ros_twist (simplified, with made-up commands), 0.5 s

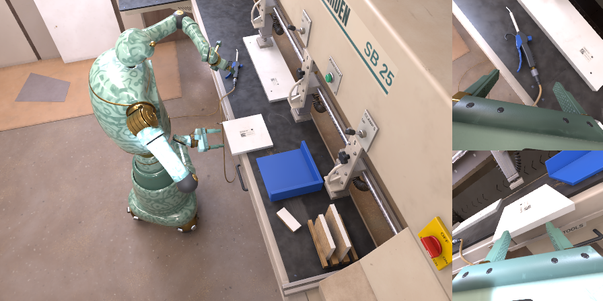R 380 -159 925, 97 3 -22, -3 -97 -26, 72. L 495 220 1035, 43 37 -82, 64 -77 0, 110. Base. Camera 212 -1251 2379, 10 57 -82, 97 -23 -4

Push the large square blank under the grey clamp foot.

right_twist: {linear: {x: -0.005, y: 0.000, z: 0.004}, angular: {x: -0.41, y: 0.04, z: 0.05}}
right_gripper: {position: 0.072}
left_twist: {linear: {x: 0.000, y: 0.000, z: 0.000}, angular: {x: 0.00, y: 0.00, z: 0.00}}
left_gripper: {position: 0.110}
cmd_vel: {linear: {x: 0.000, y: 0.000}, angular: {z: 0.000}}
